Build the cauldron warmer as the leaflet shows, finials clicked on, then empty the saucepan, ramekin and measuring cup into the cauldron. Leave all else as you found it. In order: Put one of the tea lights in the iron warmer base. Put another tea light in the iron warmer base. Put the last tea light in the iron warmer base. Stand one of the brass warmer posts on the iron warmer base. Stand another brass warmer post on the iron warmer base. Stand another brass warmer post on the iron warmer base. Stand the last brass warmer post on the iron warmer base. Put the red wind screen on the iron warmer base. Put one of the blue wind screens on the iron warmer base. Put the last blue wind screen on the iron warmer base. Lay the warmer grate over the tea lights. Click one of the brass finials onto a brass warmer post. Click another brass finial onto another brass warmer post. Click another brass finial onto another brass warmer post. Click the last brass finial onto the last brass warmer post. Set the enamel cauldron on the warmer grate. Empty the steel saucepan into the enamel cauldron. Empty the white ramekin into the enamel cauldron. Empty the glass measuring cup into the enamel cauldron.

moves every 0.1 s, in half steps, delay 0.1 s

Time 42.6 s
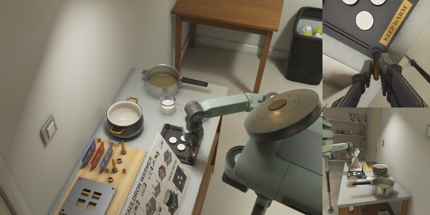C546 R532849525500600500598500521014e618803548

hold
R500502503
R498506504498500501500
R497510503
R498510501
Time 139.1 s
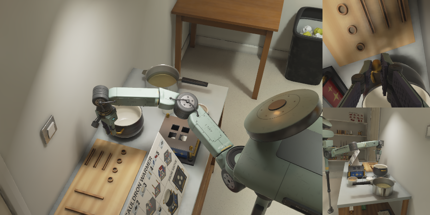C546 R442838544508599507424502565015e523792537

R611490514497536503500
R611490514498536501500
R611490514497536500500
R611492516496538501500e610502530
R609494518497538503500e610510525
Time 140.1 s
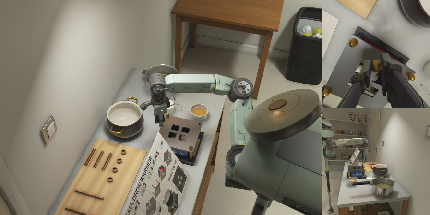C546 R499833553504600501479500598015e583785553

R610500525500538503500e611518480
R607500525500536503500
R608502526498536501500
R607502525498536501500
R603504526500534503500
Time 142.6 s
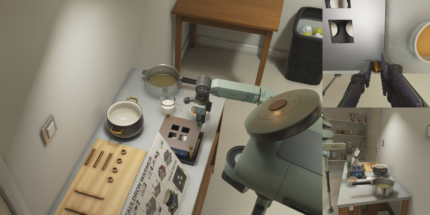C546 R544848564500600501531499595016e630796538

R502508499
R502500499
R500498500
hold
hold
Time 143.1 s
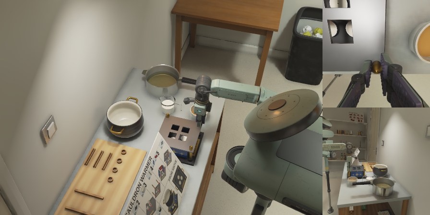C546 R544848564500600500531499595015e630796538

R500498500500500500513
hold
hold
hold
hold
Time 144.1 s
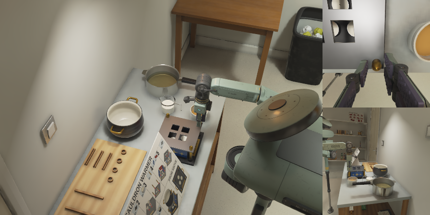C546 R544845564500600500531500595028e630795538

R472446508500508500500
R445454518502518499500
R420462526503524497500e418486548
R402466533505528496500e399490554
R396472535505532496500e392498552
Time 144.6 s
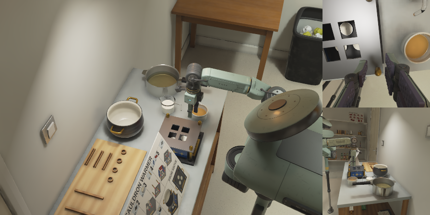C546 R531832568501600502544498590031e618788543

R393476535506534498500e386498544
R393484535506532498500e387494533
R396494535506532498500
R393498535506532498500
R392506536506532498500
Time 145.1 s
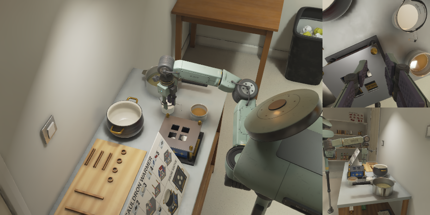C546 R503828577506600504569493572031e588786553

R393514538506532498500
R395520537506532498500
R403524534506528498500
R418528527504524499500
R441530521504518499500
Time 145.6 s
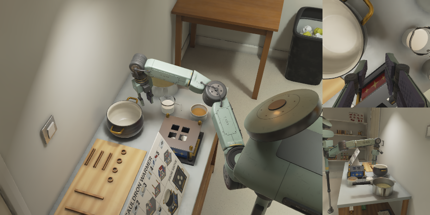C546 R476832586511599505585489551031e555788552

R469530513
R491524508503502500500
R500512503
hold
hold
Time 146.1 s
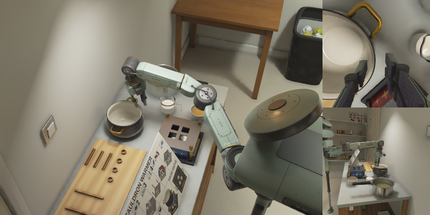C546 R470837588511599506588487545031e545792550

hold
R500510503500500503500
R501522504
R501534504
R500540500
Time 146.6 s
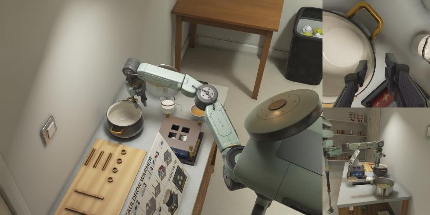C546 R470840589510599506588488545031e546793551

R500546500
R500544500
R500536500
R500528500
R500514500
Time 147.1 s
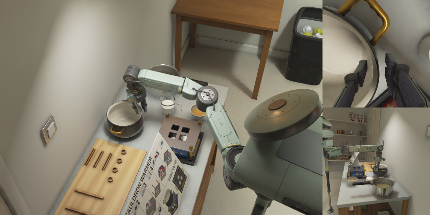C546 R470850589510599506588488545031e548798553

R500504500
hold
R500500500500500500469
hold
hold
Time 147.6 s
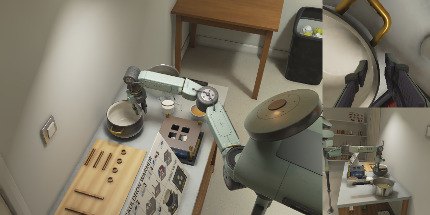C546 R470852589510599506588488545028e548798554

hold
hold
hold
hold
hold
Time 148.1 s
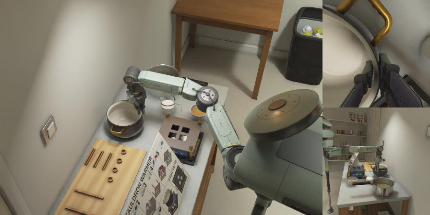C546 R470852589510599505588489546009e548799554

R501492502
R501482502
R506460498
R515436490
R536426480
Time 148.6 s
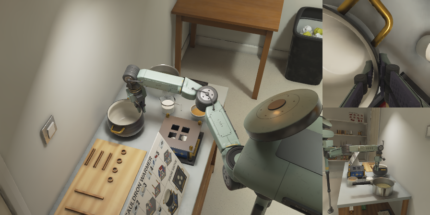C546 R471847589513599506588486545010e547797553

R564424470496500508500
R578432463
R584436457
R588440455
R590442455
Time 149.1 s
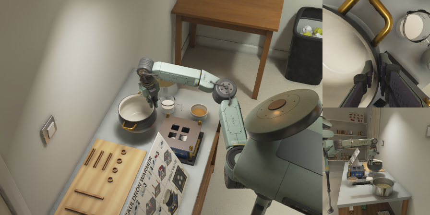C546 R489831580511599507588488545010e566786553

R592446457
R592452457e592498491
R596460458497502503500e592522498
R600470460e595530495
R604480462e597536491
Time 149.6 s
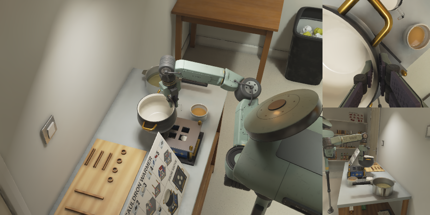C546 R513820569511599507588487545010e590782550

R602490463e597530481
R591504468e592514469
R573518475e578514471
R545526483e554522483
R518528493e526522496
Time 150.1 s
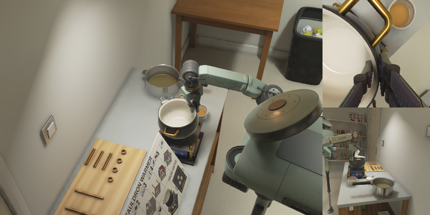C546 R536822562512599507588487545010e613787545

R504520499
R500506500
R502498499497500505500
hold
hold
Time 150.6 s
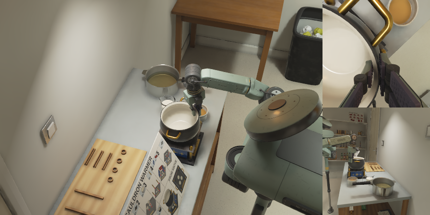C546 R538826561511599506589488545009e617790544

R497496500496498508500
R497498500492496515500
R497502500492496515500
R499504498
R499506498497500505500
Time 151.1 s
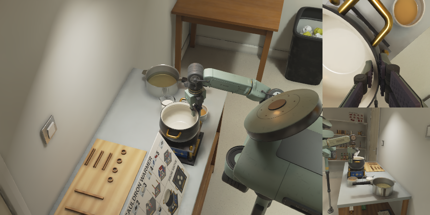C546 R537827561505600503588494547010e618793545

R499506498
R500502500
hold
hold
R500506500500500500517
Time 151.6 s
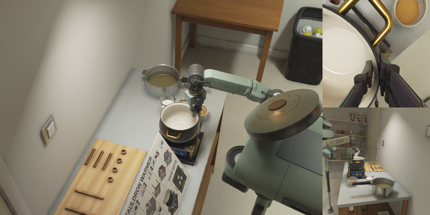C546 R537828561505600502588495547009e619794545

hold
hold
hold
hold
hold
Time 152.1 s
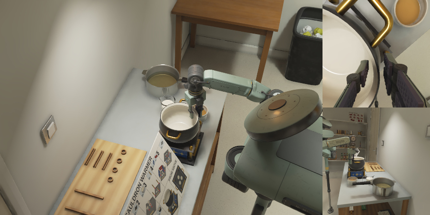C546 R537829561505600502588494547026e619794545

R500496500
R500486500
R500470500
R500452500
R500440500
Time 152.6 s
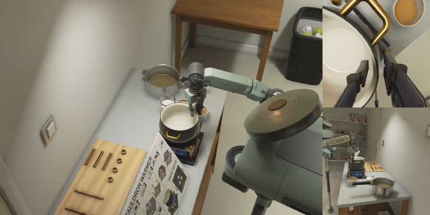C546 R537825561505600502588495547026e619793545

R502436499
R502446499
R500464500
R498480501
hold
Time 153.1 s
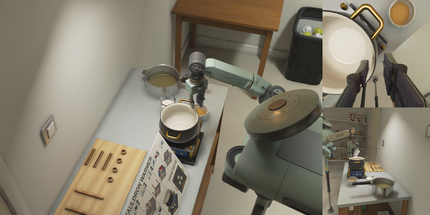C546 R537812561505600502588495547026e616786543

R500498500
hold
hold
B500499500
B499496500
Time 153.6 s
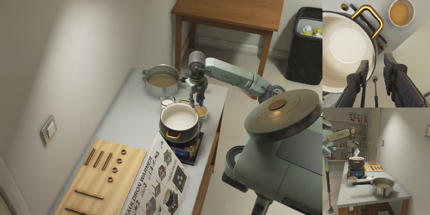C546 R537811561505600502588495547026e616785543

B498492500
B497488500
B496484500
B495481500
B495477500
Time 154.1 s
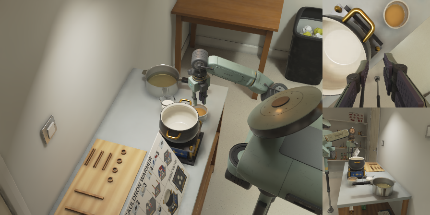C546 R541811565505600502588495547026e619785546

B494473500
B493470500
B492468500
B491465500
B491462500
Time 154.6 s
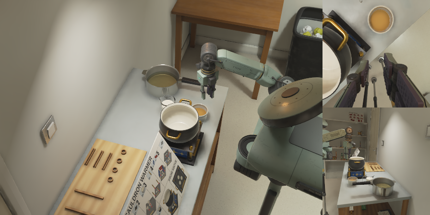C546 R552811576505600502588495547026e629785557

B491460499
B490458499
B489456500
B489456500
B489456500
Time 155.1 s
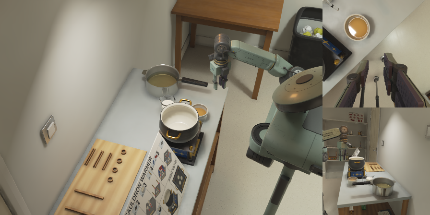C546 R568811593505600502588495547026e645785573

B490455500
B489454500
B489455500
B489455500
B490457499
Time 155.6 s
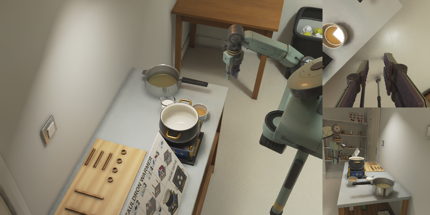C546 R586811611505600502588495547026e662785590

B490458499
B490459500
B491461500
B492464500
B492467500
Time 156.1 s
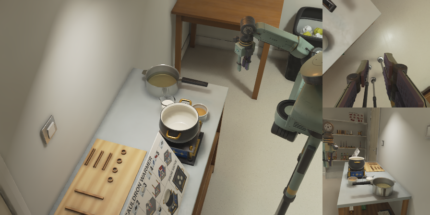C546 R601811627505600502588495547026e678785607

B493470500
B493473500
B494476500
B495480500
B496483500
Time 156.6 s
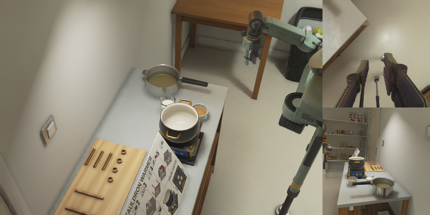C546 R612811637505600502588495547026e689785618

B497488500
B498491500
B499495500
hold
hold
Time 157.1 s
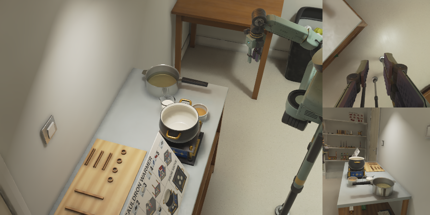C546 R616811641505600502588495547026e694785623

hold
R494502502
R483504504
R459508511503500503500e470504517
R435512519506500508500
